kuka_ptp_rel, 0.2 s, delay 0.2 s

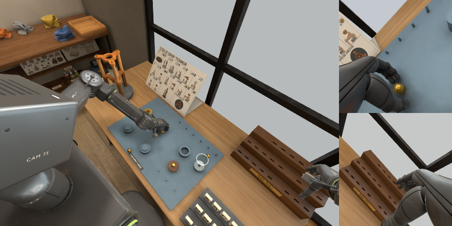R joints 132 80 -119 98 -93 66 -162, 519 -443 335, 0 0 -100, 100 0 0, 81, tips 13 -10 103, 18 89 104, 3 90 105, -11 90 102, -24 88 86. L joints 79 41 -117 108 26 -52 88, 498 130 23, 0 1 -100, -98 18 0, 38, tips 13 -14 105, 20 -65 105, 5 -65 105, -9 -34 55, -18 -33 50. Torso joints 751. Base. Camera 141 -205 820, 48 39 -78, 66 -75 3

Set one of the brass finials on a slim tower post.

L: GRIP(26.4)
L: SET_thumb({thumb_x 0.0, thumb_y -1.0, thumb_z 0.1})
L: SET_index({index_x 0.0, index_y 0.8, index_z -0.1})
L: SET_middle({middle_x 0.0, middle_y -0.1, middle_z 0.0})
L: SET_ring({ring_x 0.0, ring_y 1.1, ring_z 0.3})
L: SET_little({little_x -0.2, little_y 0.0, little_z -1.1})
